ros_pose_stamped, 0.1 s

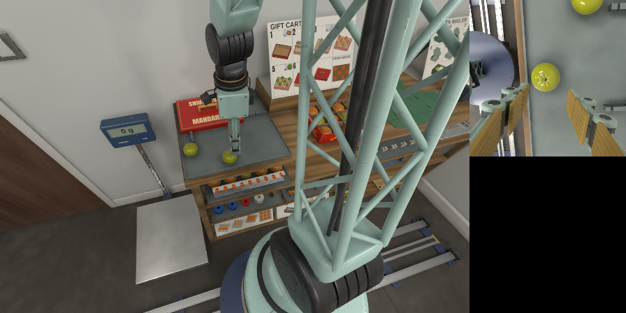R 456 -74 109, 0 -3 -100, 90 -43 1, 62. Camera 44 172 640, 53 -32 -79, -52 -86 0
pose: {position: {x: 0.4564, y: -0.0740, z: 0.1085}, orientation: {x: 0.845, y: 0.535, z: -0.009, w: 0.014}}
gripper: {position: 0.0624}

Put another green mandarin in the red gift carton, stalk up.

pose: {position: {x: 0.4586, y: -0.0590, z: 0.0999}, orientation: {x: 0.845, y: 0.535, z: 0.001, w: 0.000}}
